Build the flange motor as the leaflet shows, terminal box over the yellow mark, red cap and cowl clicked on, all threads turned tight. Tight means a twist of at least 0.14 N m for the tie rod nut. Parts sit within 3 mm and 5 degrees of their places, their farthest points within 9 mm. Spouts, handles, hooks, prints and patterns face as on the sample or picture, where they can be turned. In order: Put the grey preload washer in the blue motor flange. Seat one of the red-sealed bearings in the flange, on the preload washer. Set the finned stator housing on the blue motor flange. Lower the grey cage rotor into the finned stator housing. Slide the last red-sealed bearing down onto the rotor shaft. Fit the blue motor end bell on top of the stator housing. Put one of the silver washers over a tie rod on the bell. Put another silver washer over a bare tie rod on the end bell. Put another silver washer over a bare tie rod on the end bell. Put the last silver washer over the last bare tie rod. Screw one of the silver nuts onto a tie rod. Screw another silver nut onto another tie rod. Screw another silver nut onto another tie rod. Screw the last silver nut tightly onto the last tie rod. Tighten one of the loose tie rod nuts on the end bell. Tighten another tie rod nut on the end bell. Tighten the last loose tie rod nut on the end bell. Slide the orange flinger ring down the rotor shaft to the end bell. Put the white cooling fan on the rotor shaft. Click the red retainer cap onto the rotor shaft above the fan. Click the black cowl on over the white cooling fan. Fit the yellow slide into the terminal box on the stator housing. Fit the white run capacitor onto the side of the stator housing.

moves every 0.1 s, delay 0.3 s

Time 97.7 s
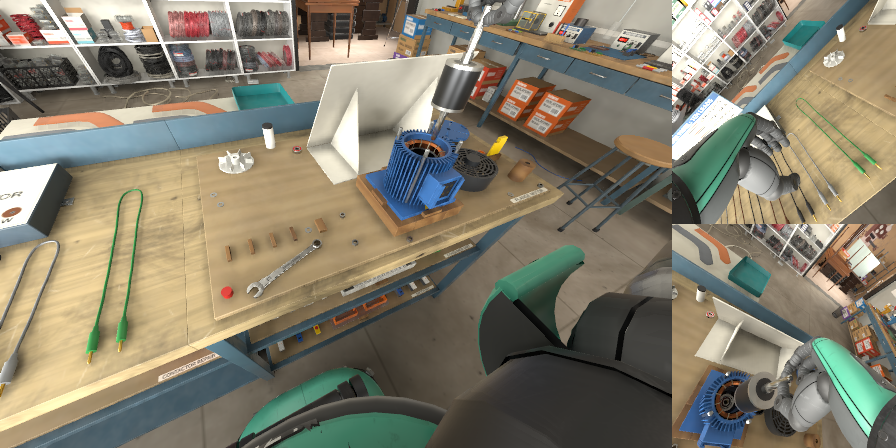C550 R550518359500600501475499597000t517537607i518556610m507545563r490543556l478542551e608523293 L390537269500600500525500403040t515481624i521426626m504425625r488425622l473423609e383530172 E475543

R500525499
R499519498i508471470
R499510498500499500500
R500501498
R500497498
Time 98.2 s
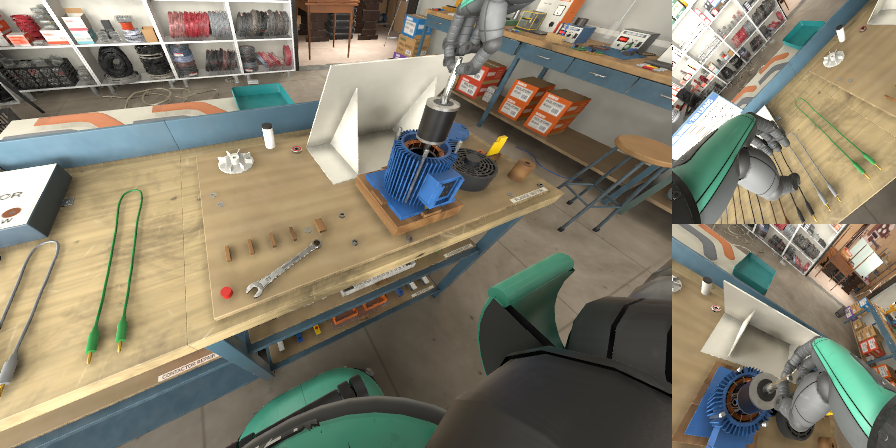C550 R548533358499600501475499597000t517537607i518556610m507545563r490543556l478542551e611529288 L390537269500600500525500403040t515481624i521426626m504425625r488425622l473423609e382530172 E475543

hold
hold
hold
hold
R500494499
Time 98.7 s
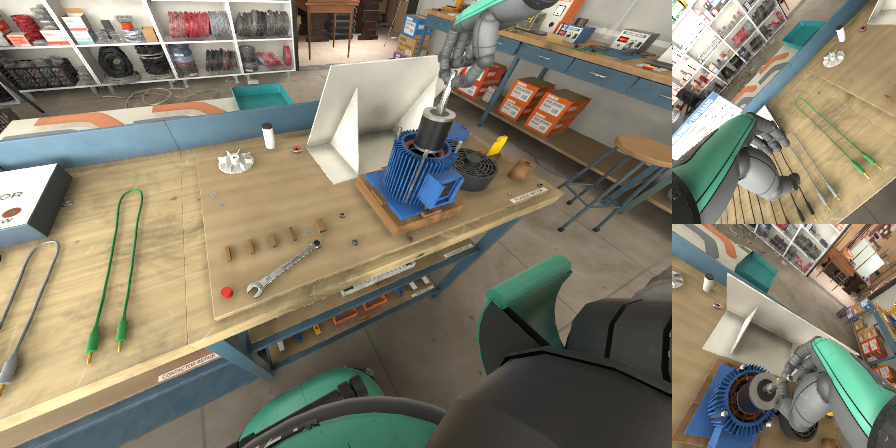C550 R548536358499600501474499597000t517537607i518556610m507545563r490543556l478542551e612530287 L390537269500600500525500403040t515481624i521426626m504425625r488425622l473423609e382530172 E475543

R501494499
hold
hold
hold
R500497498501500500500
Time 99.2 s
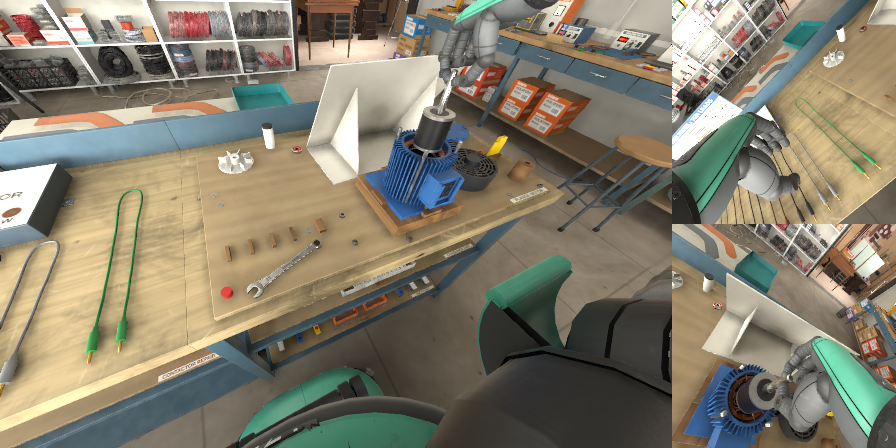C550 R548536358499600501474499597000t517537607i518556610m507545563r490543556l478542551e612530287 L390537269500600500525500403040t515481624i521426626m504425625r488425622l473423609e383530172 E475543

R500499498502500501500
R500501497503500501500
R501501497503501501500t505526480i508471469
R500501497
R500500498501500500500
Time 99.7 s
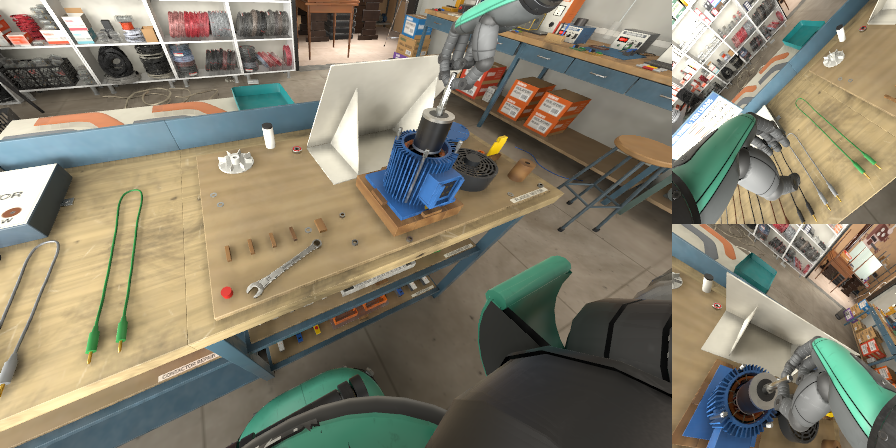C550 R548537358498600503474497597000t517537607i518556610m507545563r490543556l478542551e613531286 L390537269500600500525500403040t515481624i521426626m504425625r488425622l473423609e383530172 E475543

hold
hold
R499495498
hold
hold
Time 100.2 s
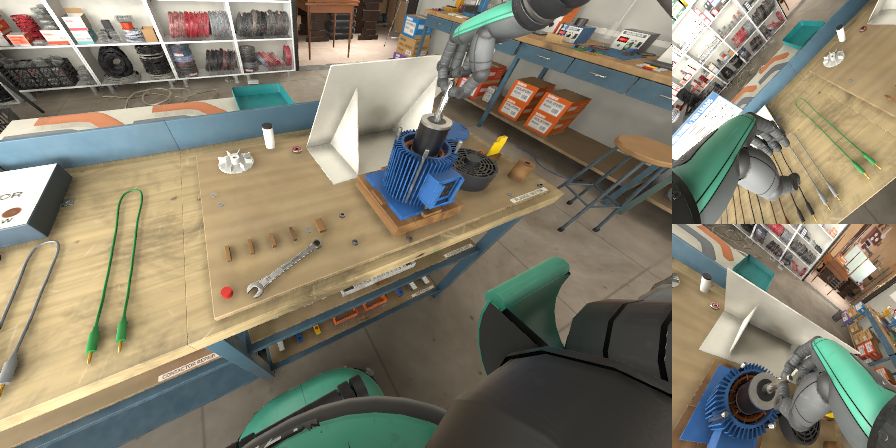C550 R549540358498600505475494597000t517537607i519556610m507545563r490543556l478542551e614533283 L390537269500600500525500403040t515481624i521426626m504425625r488425622l473423609e383530172 E475543

R500497498
R500500498501500501500
R500502498
R500502498
R500501498
R500501498
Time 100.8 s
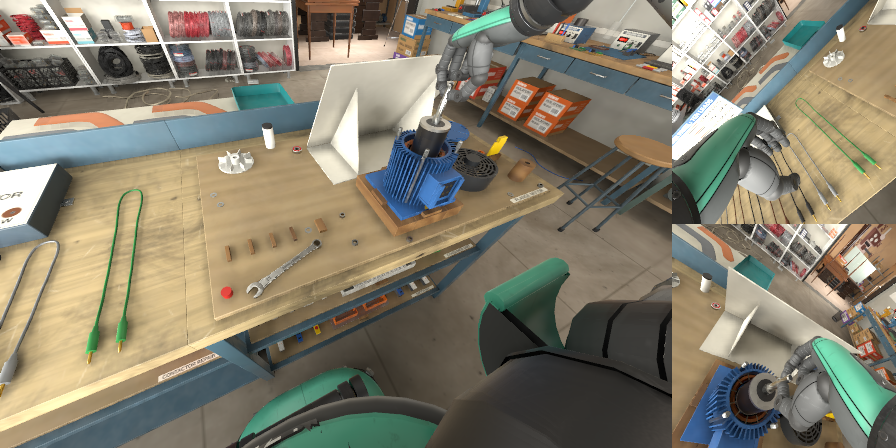C550 R549542358497600506475494596000t517537607i519556610m507545563r490543556l478542551e615533282 L390537269500600500525500403040t515481624i521426626m504425625r488425622l473423609e383530172 E475543

hold
hold
hold
R499497499
R499501499
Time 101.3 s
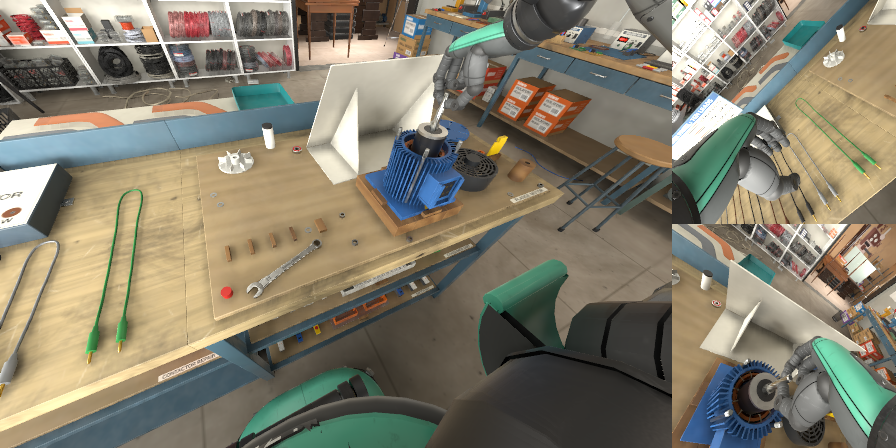C550 R549545358497600506475493596000t517537607i519556610m507545563r490543556l478542551e615534281 L390537269500600500525500403040t515481624i521426626m504425625r488425622l473423609e383530172 E475543

R500504499
R500504499
R500503498
R499503498
hold
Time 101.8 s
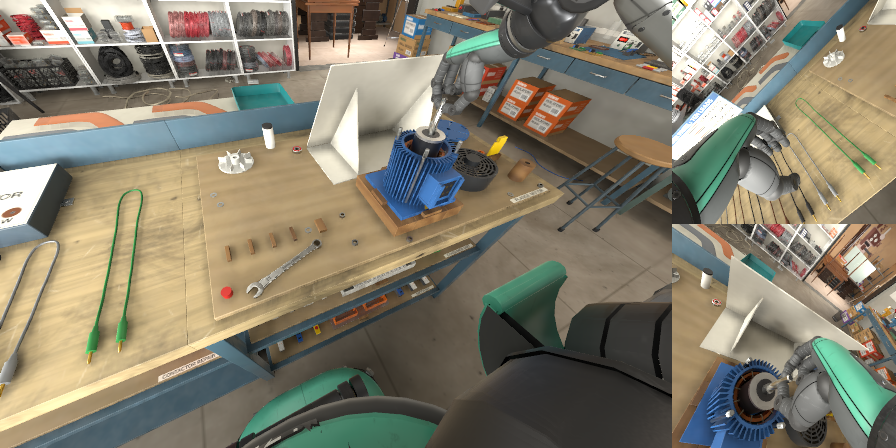C550 R549547358497600506475493596000t517537607i519556610m507545563r490543556l478542551e616534280 L390537269500600500525500403040t515481624i521426626m504425625r488425622l473423609e383530172 E475543

R500503500t505525482
hold
hold
R500507499
R500512499
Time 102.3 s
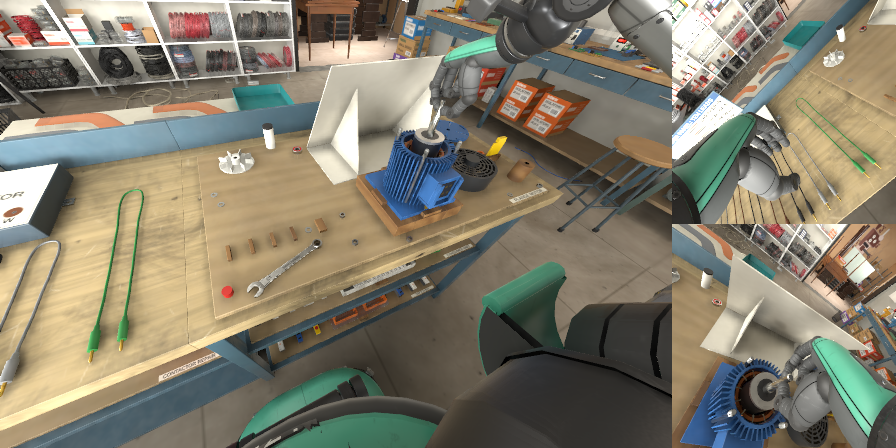C550 R548548359497600507475493596000t517537606i519556609m507545563r490543556l478542551e616535280 L390537269500600500525500403040t515481624i521426626m504425625r488425622l473423609e383530172 E475543

R501518500
R501522500
R501523501t504525484i507471474
R501521501
R501520501e503505495
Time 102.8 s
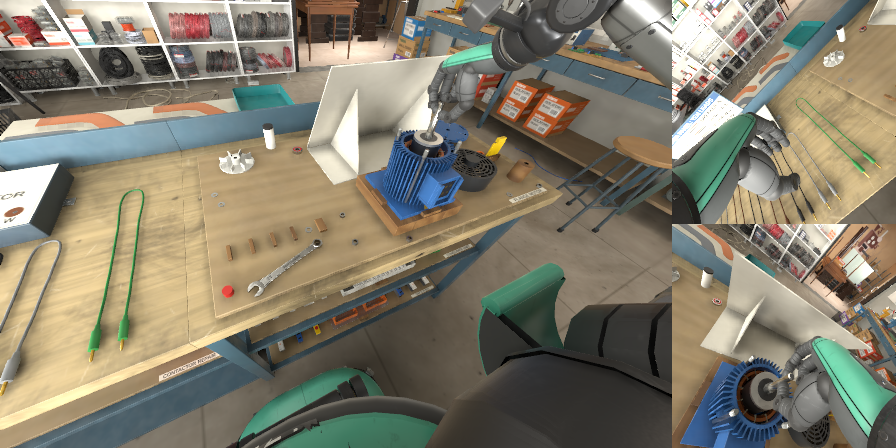C550 R548550359497600508475492596000t518537606i519557606m507545563r490543556l478542551e617535280 L390537269500600500525500403040t515481624i521426626m504425625r488425622l473423609e383530173 E475543

R501519500e503505496
R501519500e503504496
R501517500e503503495
R502518500e502502495
R502517500e502502496
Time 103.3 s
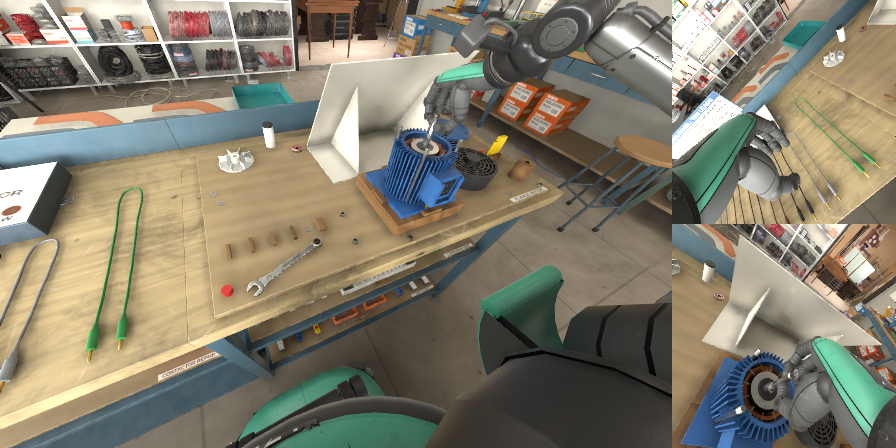C550 R548556358497600507474492596000t518537606i519557606m507545563r490543556l478542551e617536278 L390537269500600500525500403040t515481624i521426626m504425625r488425622l473423609e383530173 E475543

R501514501e501501497
Re501501498
hold
hold
R501511500
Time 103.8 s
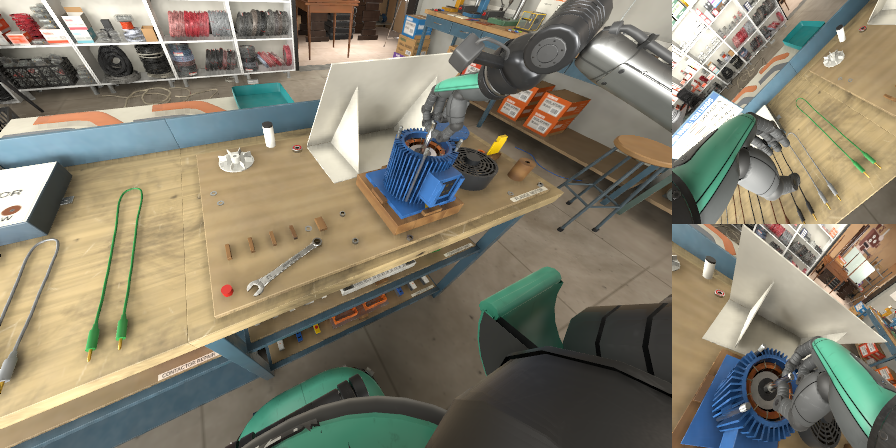C550 R549559359497600507475492596000t518537606i519557606m507545563r490543556l478542551e618536276 L390536269500600500525500403040t515481624i521426626m504425625r488425622l473423609e383530173 E475543

R501513500
hold
Rt505527479i507471479
hold
R501511500
R501510500
R500504499
R499499499
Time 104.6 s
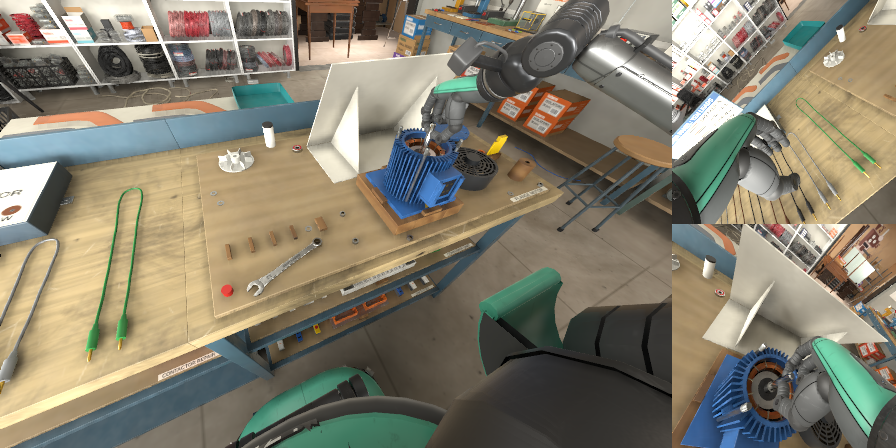C550 R549560359497600508475492596000t518537605i519557607m507545563r490543556l478542551e618536276 L390536269500600500525500403040t515481624i521426626m504425625r488425622l473423609e383530173 E475543

R499497499t504526480i507470476
R500500499t503521486i506476483
Rt501508495i502491495
Rt500500499i500500499
Rt500499499i500502499
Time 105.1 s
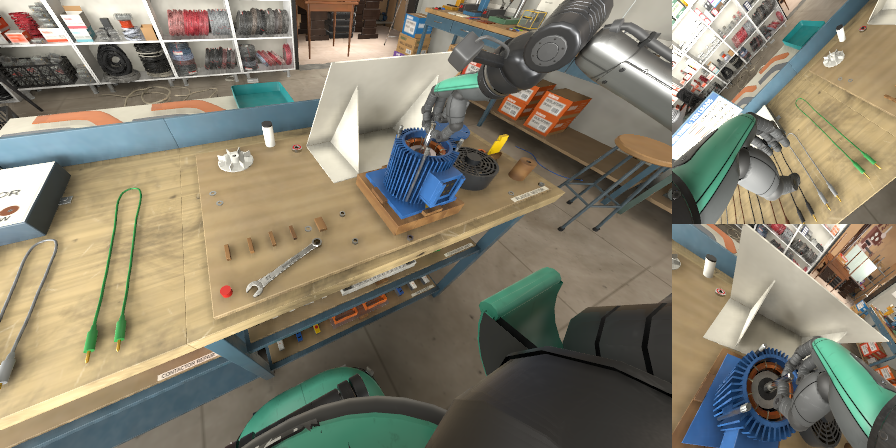C551 R548559358497600506475493596000t518538606i518557608m507545563r490543556l478542551e618536276 L390536269500600500525500403040t515481624i521426626m504425625r488425622l473423609e382530172 E475543

Rt500498500i499502500
Rt500498500i499502500
Rt500494501i499506500m500499502r500499501l500499501
Rt500493500i499507499m500499505r500499504l500500503
Rt500494501i499505500m500498507l500499504
Rt500498500m500499507r500499507
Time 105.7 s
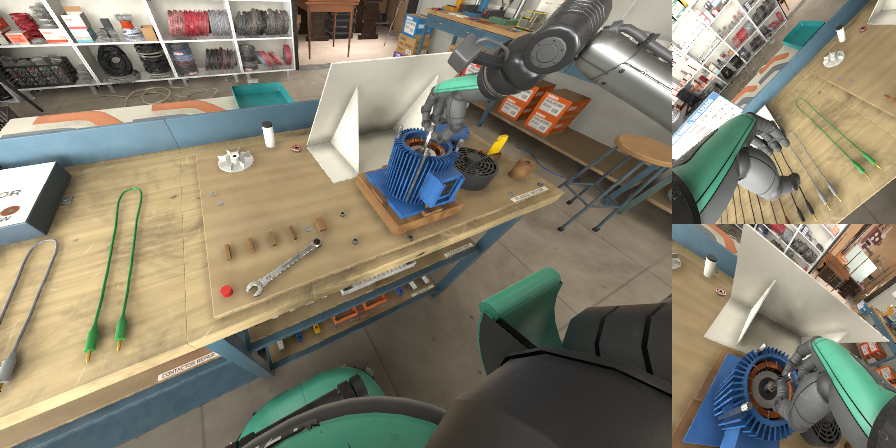C550 R548560358497600506475493596002t518535606i518559608m507545563r490543556l478542551e618536276 L390536269500600500525500403040t515481624i521426626m504425625r488425622l473423609e383530172 E475543

R500499500m500500505l501498504
R500496500m500501503r500499505
R500492500m500500502r500500502l501499503
R500485500r500500501
R500479500
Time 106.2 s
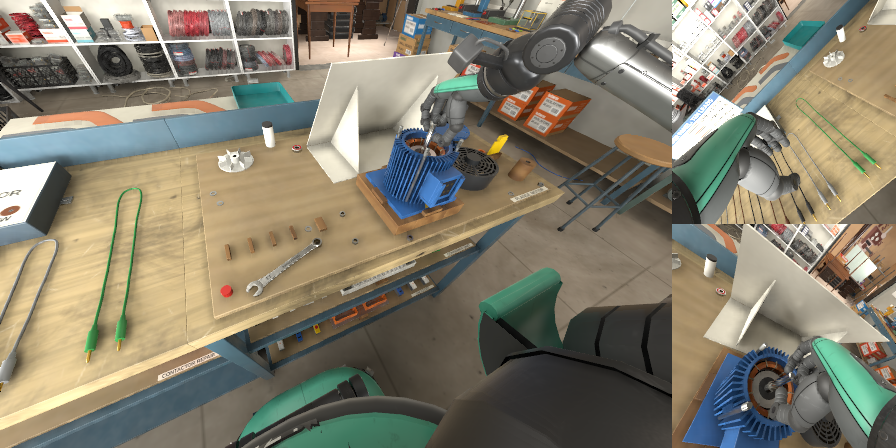C550 R548560358497600506475493596011t518529606i517566608m507543572r490541564l478540556e618536276 L390536269500600500525500403040t515481624i521426626m504425625r488425622l473423609e383530172 E475543

R500476500l500500501
R500476500
R500482499
R500489500
R500495500
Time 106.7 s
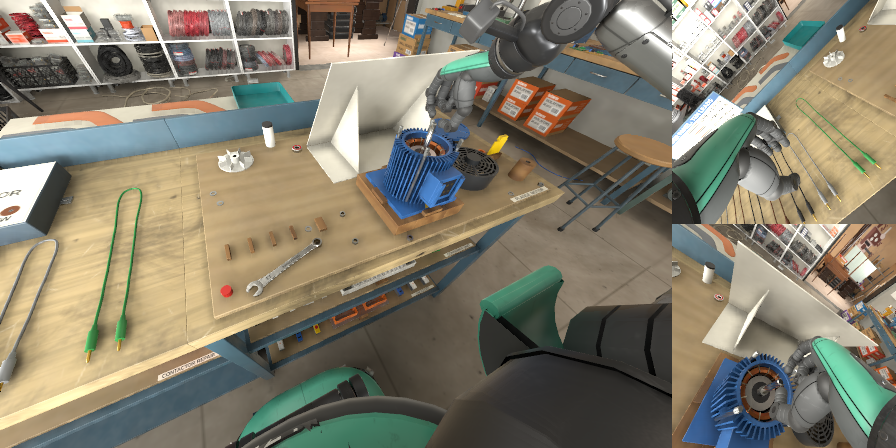C550 R548551358497600506475493596011t518529606i517566608m507543574r490540566l479539559e617535278 L390536269500600500525500403040t515481624i521426626m504425625r488425622l473423609e383530172 E475543

hold
hold
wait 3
R500501501
R501502501
hold
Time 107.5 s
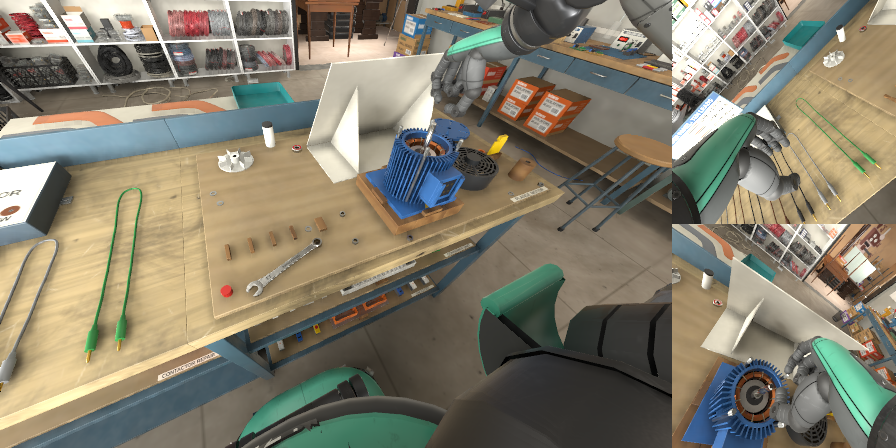C550 R548546358497600506475493596011t518529606i517566608m507543574r490540566l478539560e616534280 L390536269500600500525500403040t515481624i521426626m504425625r488425622l473423609e383530172 E475543

R500500500
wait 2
R499498498500499500500
R497497494500497499500
R494494487499494499500
R491490480498490499500
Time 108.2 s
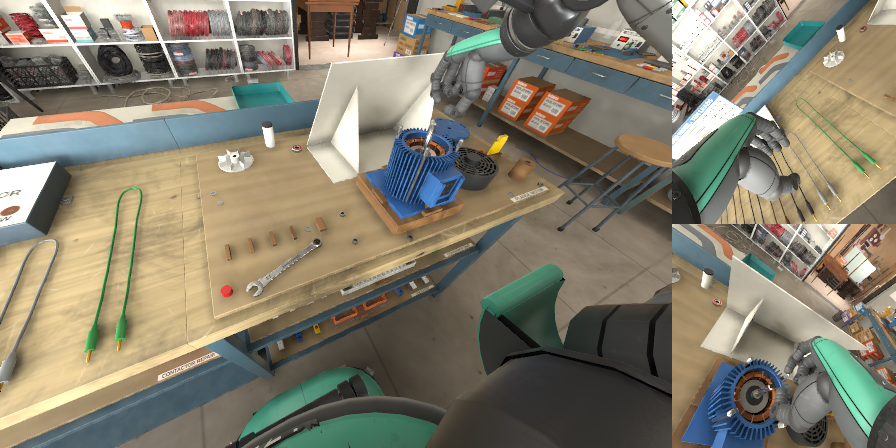C550 R549546358497600506475493596011t518529606i517566608m507543574r490540566l478539560e616534280 L390536269500600500525500403040t515481624i521426626m504425625r488425622l473423609e383530172 E475543

R488487474498487499500
R486485469498485498500
R486486470497485498500
R487487474497487499500
R491490482498491500500
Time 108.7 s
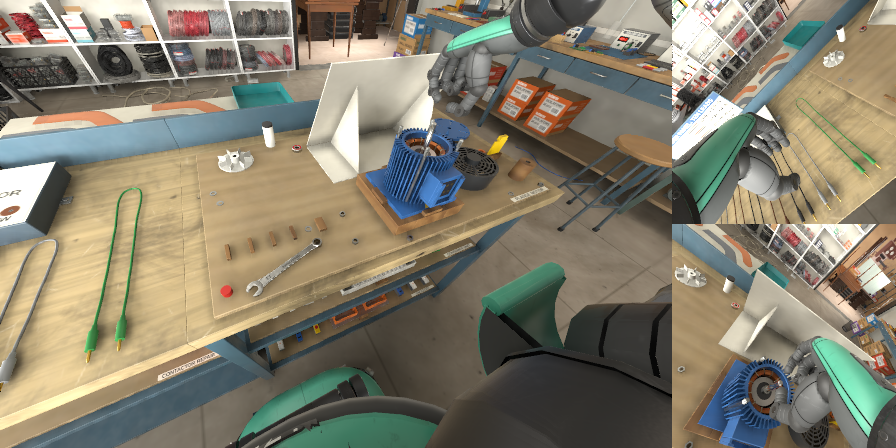C550 R545542350498600504462495592011t518529606i517566608m507543574r490540566l478539560e616534280 L390536269500600500525500403040t515481624i521426626m504425625r488425622l473423609e383530172 E475543

R495494488498494500500
R498497494
hold
R500500500500500500500
hold
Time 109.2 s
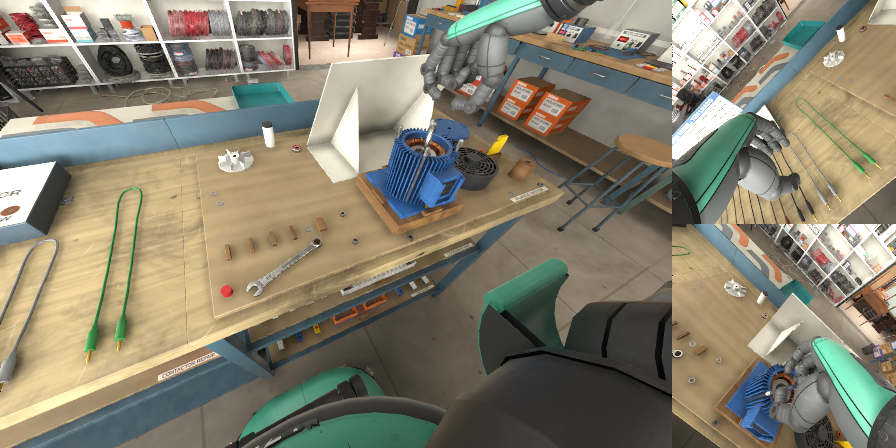C550 R540537338500600500444500583011t518529606i517566608m507543574r490540566l478539560e616533280 L390536269500600500525500403040t515481624i521426626m504425625r488425622l473423609e383530173 E475543

hold
B496497496
B487490488
B477482479
R506499497 B470477474
B468476472
B472479475
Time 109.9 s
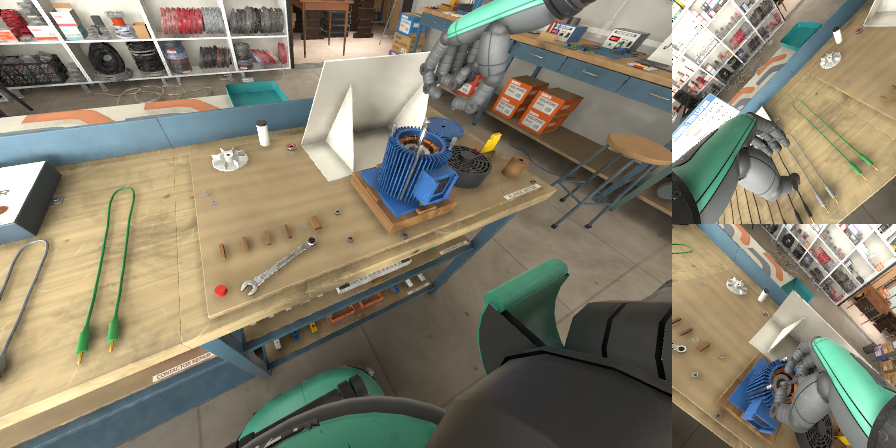C551 R540537337500600500443501582011t518529606i517566608m507543574r490540566l478539560e616533281 L390537269501600500525500403040t515481624i521426626m504425625r488425622l473423609e383530171 E475543

B481486483
B492493492
B501492489
B506482475
B508468457
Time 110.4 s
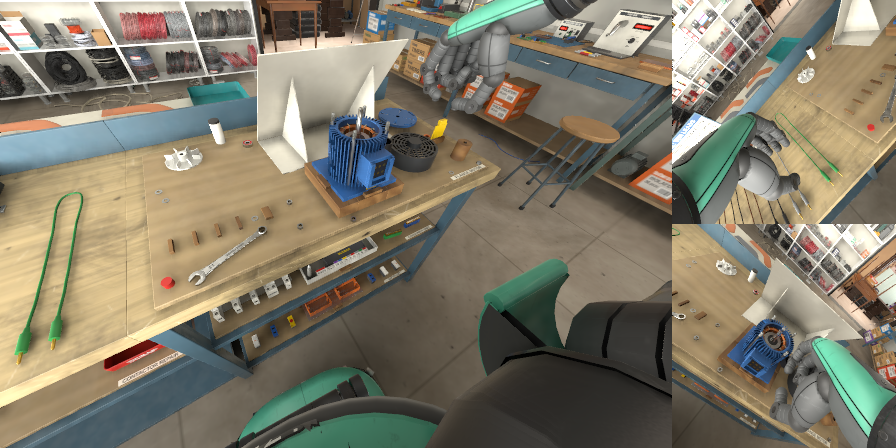C550 R539537338499600500443499582011t518529606i517566608m507543574r490540566l478539560e614533282 L390536269499600500525500403040t515481624i521426626m504425625r488425622l473423609e381530173 E475543

B509456444
B510450436
B511449434
B510453439
B508462450
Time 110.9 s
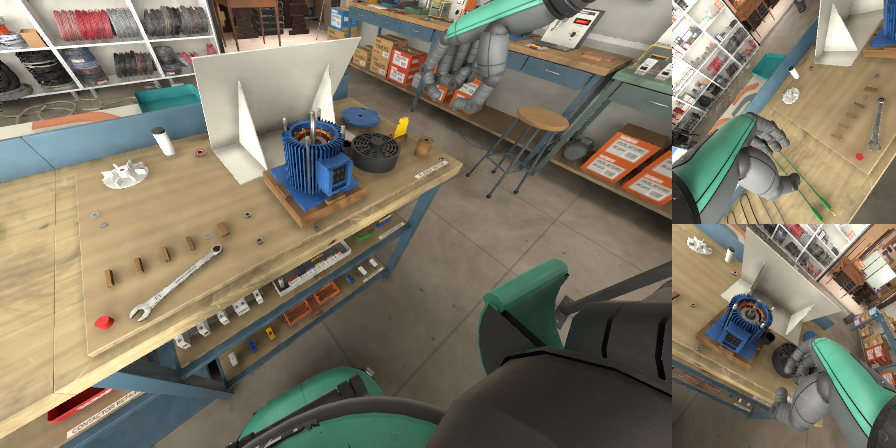C550 R539537337500600500443500582011t518529606i517566608m507543574r490540566l478539560e612533282 L390536269500600500525500403040t515481624i521426626m504425625r488425622l473423609e382530168 E475543

B506474465
B503487481
B505492487
B511487478
B518479465
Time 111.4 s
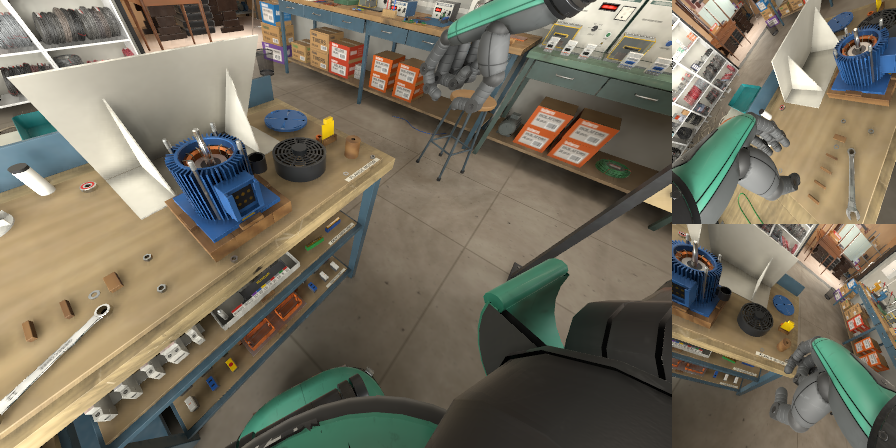C551 R539537337499600500443500582011t518529606i517566608m507543574r490540566l478539560e614533280 L390536269500600500525500403040t515481624i521426626m504425625r488425622l473423609e381530171 E475543

B519476462
B514482473
hold
hold
hold
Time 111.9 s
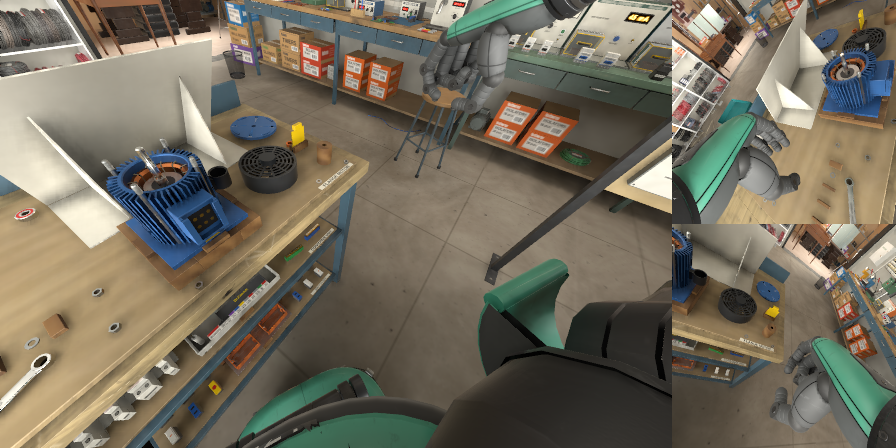C551 R539537337500600500443500582011t518529606i517566608m507543574r490540566l478539560e614533279 L390536269500600500525500403040t515481624i521426626m504425625r488425622l473423609e382530168 E475543

hold
hold
hold
hold
hold
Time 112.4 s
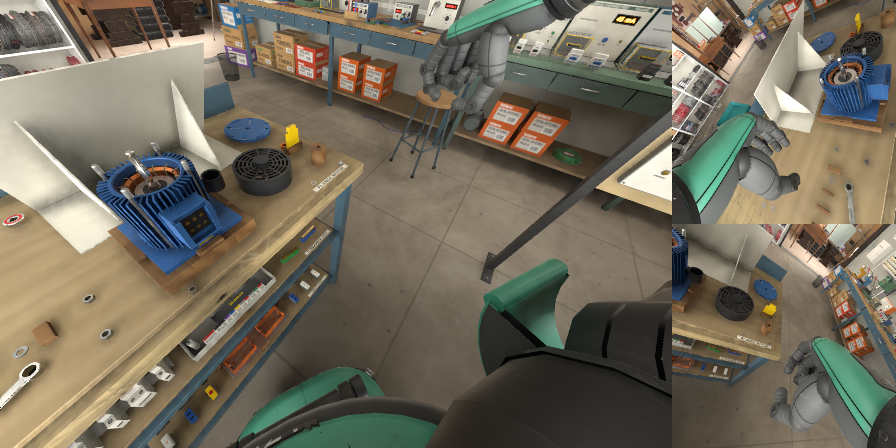C550 R539536338500600500443500582011t518529606i517566608m507543574r490540566l478539560e617533282 L390537269500600501525500403040t515481624i521426626m504425625r488425622l473423609e383530173 E475543

hold
hold
E501500
E515500
E543500
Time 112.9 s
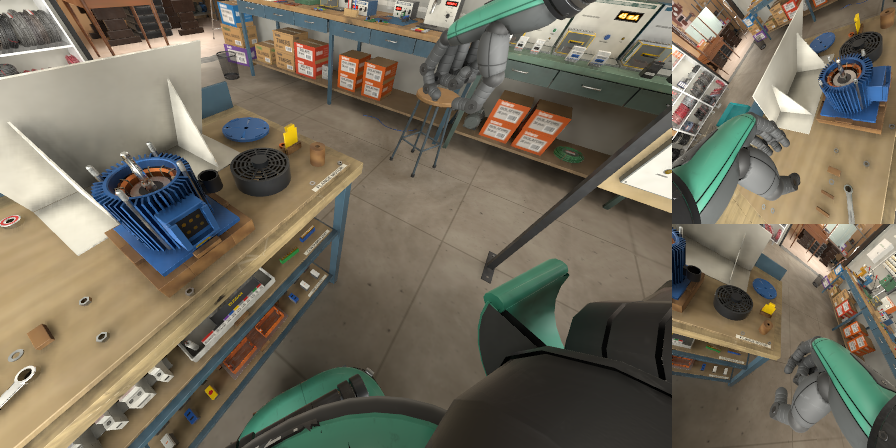C550 R539536337500600500443500582011t518529606i517566608m507543574r490540566l478539560e616533281 L390536269500600500525500403040t515481624i521426626m504425625r488425622l473423609e383530173 E475543

E577500
E608500
E625500
E626500
E609500
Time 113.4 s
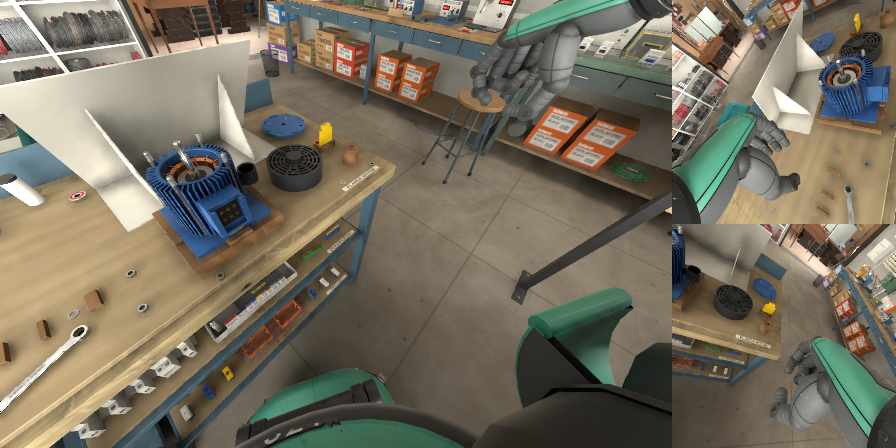C551 R559536328500600500460500592011t518529606i517566608m507543574r490540566l478539560e623533257 L399536288500600500506500400040t515481624i521426626m504425625r488425622l473423609e374530195 E486543

E577500
hold
hold
hold
hold
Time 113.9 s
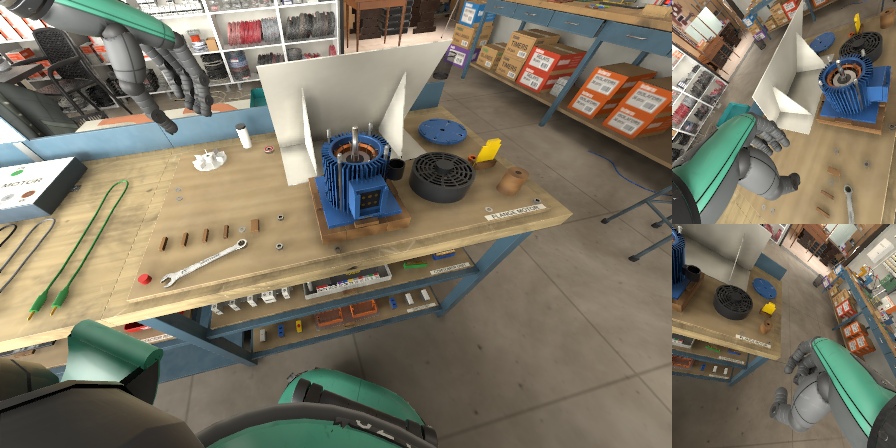C551 R601536280500600500515500599011t518529606i517566608m507543574r490540566l478539560e618532186 L446536332500600500452500412040t515481624i521426626m504425625r488425622l473423609e374530267 E519543

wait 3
Lt500501500i500498500m500501500
Lt500508501i499490501m500509496r500506498l500501500
Lt500519501i497479501m501524479r500520487l502515496
Lt500526499i495474498m502529460r502534464l506534481
Lt500523498i495480497m501519461r503527456l506534463
Lm501506477r502512465l504519459
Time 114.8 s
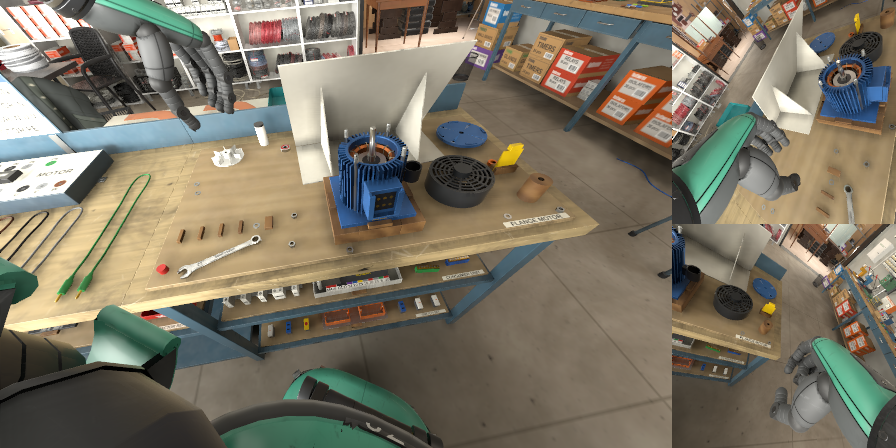C551 R603536276500600500519500598011t518529606i517566608m507543574r490540566l478539560e616532181 L449536334500600500449500414045t515485625i520419627m504432622r488429620l473424609e376530271 E521543

Lm501502491l501505474
Li500499500m500500495l500500491
Lt500501500m500500496r500500498l500500498
Lt500498501m500499497r500499496l500499496
L500501503t500488502i500506502
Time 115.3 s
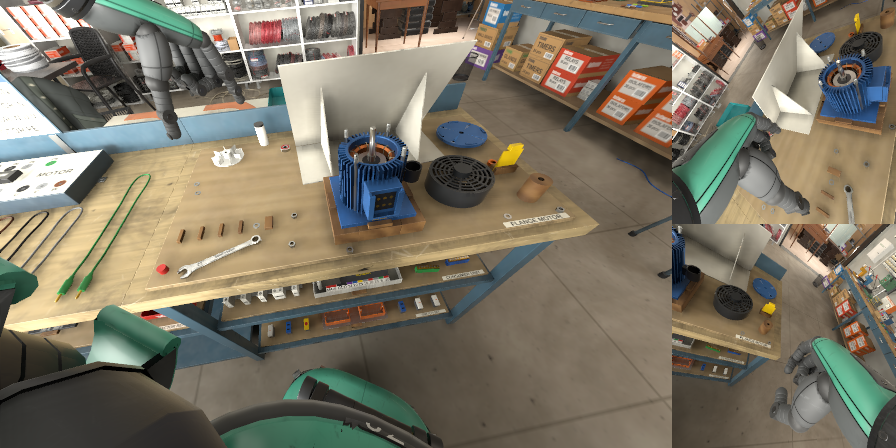C551 R603536276500600500519500598011t518529606i517566608m507543574r490540566l478539560e616532181 L449536334500600500449500414070t515511623i515395624m506457579r490461571l479462564e376530271 E521543

L500502507t500484501i500511502
L499505516t500488499i500512501
L499509526500499499500t500492494i500511497
L499514536499499498500t500491488i500509491
L499519543499498498500t501489484i501511484
